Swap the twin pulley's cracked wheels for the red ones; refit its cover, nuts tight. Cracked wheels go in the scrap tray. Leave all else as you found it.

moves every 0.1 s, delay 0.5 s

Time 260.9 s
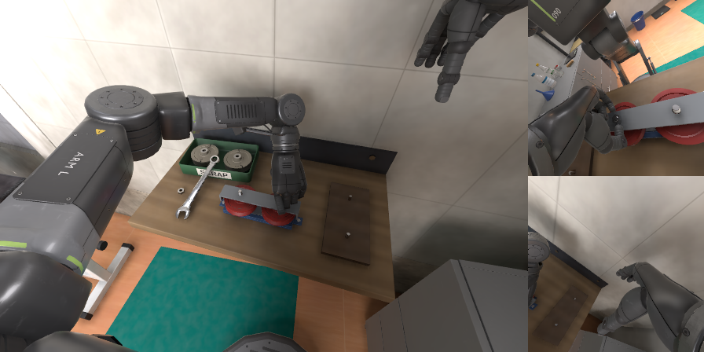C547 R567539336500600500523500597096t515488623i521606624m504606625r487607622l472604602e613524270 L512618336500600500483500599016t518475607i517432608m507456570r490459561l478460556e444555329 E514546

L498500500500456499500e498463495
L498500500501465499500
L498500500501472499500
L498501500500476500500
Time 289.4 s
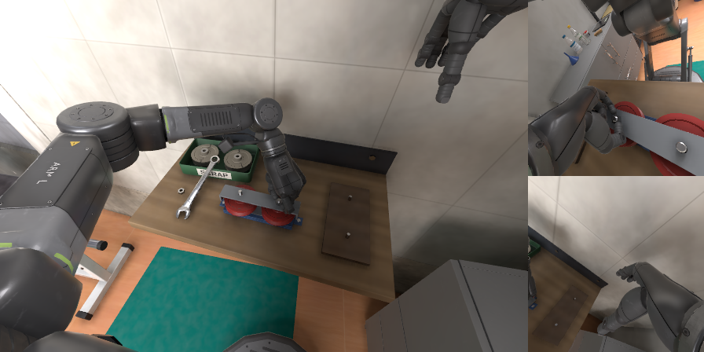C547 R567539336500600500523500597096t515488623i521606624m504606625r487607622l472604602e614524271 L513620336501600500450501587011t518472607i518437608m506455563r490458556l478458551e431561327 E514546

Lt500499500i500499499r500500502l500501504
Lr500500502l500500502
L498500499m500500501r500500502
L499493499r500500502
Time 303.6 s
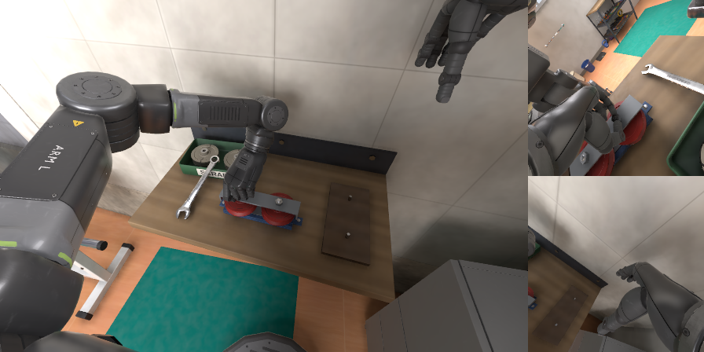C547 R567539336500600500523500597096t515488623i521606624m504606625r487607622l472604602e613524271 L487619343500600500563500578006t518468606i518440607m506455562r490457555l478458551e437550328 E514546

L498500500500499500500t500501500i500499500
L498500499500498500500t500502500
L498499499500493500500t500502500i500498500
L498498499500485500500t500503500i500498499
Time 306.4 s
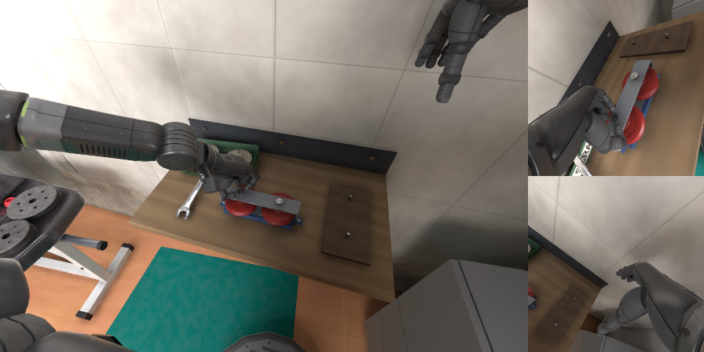C547 R567539336500600500523500597096t515488623i521606624m504606625r487607622l472604602e614525271 L487618344500600499420500440016t517475607i517431608m506456574r490460566l479461559e395538308 E514546

L498501499500438500500
L498501499500437501500e572506532
L499504497500437501500e574498527
L500504497499437501500e575480520
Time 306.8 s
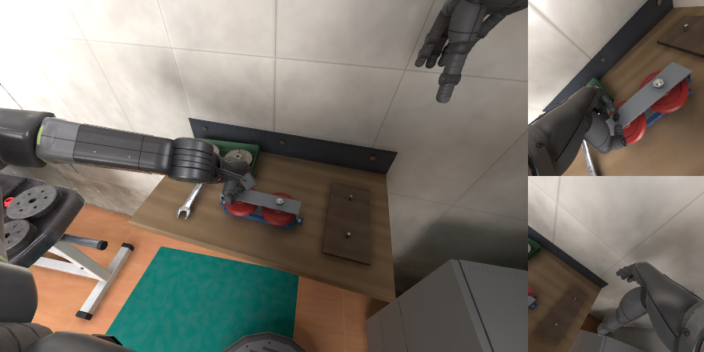C547 R567539336500600500523500597096t515488623i521606624m504606625r487607622l472604602e614525271 L486618344500600499468499405016t517475607i517431608m506456574r490460566l479461559e397548311 E514546

Re512507489 L499504498499437501500e571471513
Re512507489 L499502498500445502500e559474507
L499502499500467501500
hold
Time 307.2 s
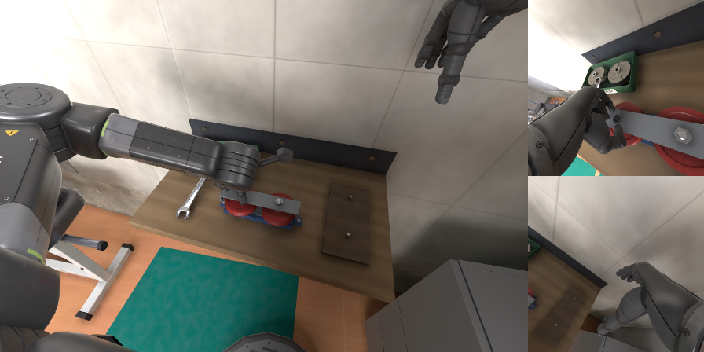C547 R567539336500600500523500597096t515488623i521606624m504606625r487607622l472604602e614525271 L486618344501600500549499413016t517475607i517431608m506456574r490460566l479461559e415551322 E514546

L497501500499498500500
hold
L499501499500500500500
hold
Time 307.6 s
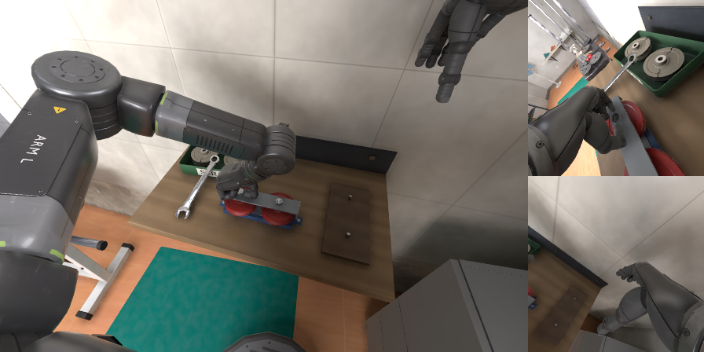C547 R567539336500600500523500597096t515488623i521606624m504606625r487607622l472604602e613524271 L486619343500600501596500472016t517475607i517431608m506456574r490460566l479461559e434543327 E514546

hold
Lt500498500i500502500
Lt501495500i501505500
hold
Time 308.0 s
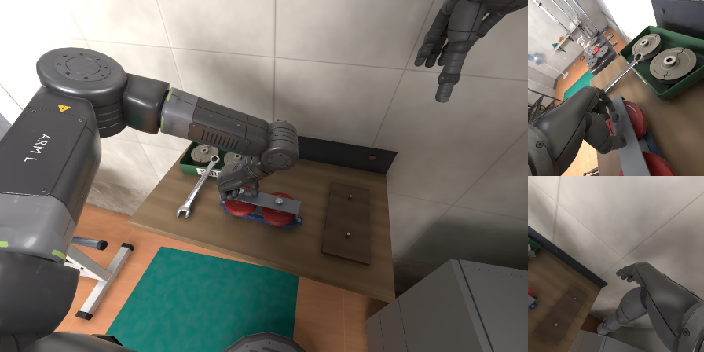C547 R567538336500600500523500597096t515488623i521606624m504606625r487607622l472604602e614524271 L486619343500600500597500477016t517475607i517431608m506456574r490460566l479461559e437542327 E514546

Li500505500
Lt500498500i500505500
Li500505500
Lt500498500i501505500
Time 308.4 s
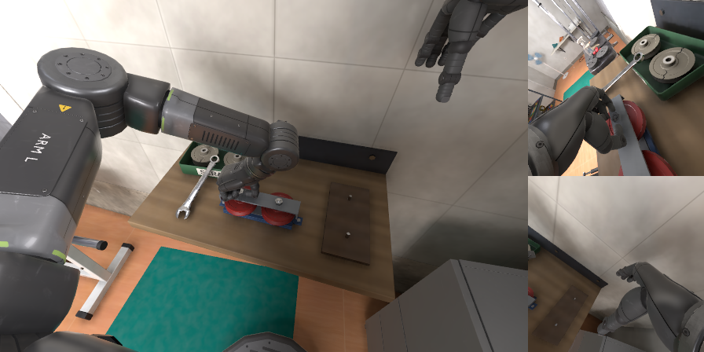C547 R567539336500600500523500597096t515488623i521606624m504606625r487607622l472604602e613524271 L486619343500600500597500476015t517474607i517432608m506456574r490460566l479461559e437542327 E514546

Lt500501499i500501499
Lt500499498i500503498m500500498r500500499l500500499
Lt500496497i501505497m500500497r500500497l500500497
L498501500500502500500t500495498m500500497l501500497
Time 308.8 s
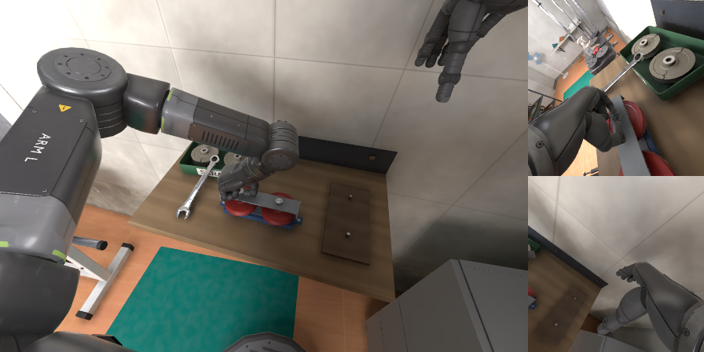C547 R567539336500600500523500597096t515488623i521606624m504606625r487607622l472604602e613524271 L486619343500600500597500476007t518469607i518438608m506456574r490460566l479461559e437542327 E514546

L498500500500520500500t500494498i501506497m500500497r500500497
L497501501500543500500i501507497m500500497r500500497l501499498e499485497
L497501501500559500500m500500497l501499498
L497501501500564500500t501495498m500500497r500500497l500500498
L497501502500564500500m500500497r500500497l500500498e470486489
L498501501500564499500e460493486
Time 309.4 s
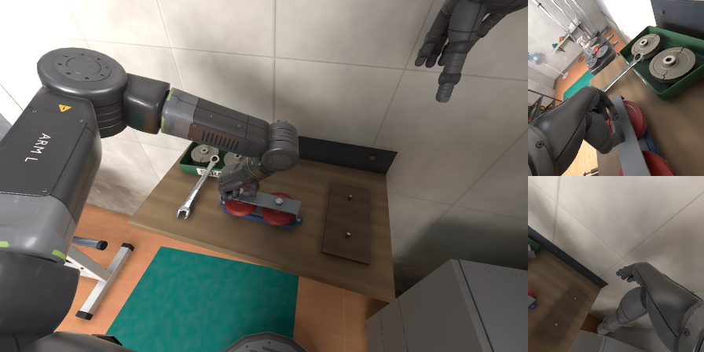C547 R567539336500600500523500597096t515488623i521606624m504606625r487607622l472604602e614524271 L486619343500600500597500476005t518468606i518440608m506456572r490460563l479461557e437542327 E514546

L499501501500563499500m500500497r500499498l500499498e453504482
L499501501500563500500
L499501501500560500500e470500482
L500500500500555500500m500499498r499499499l500499499
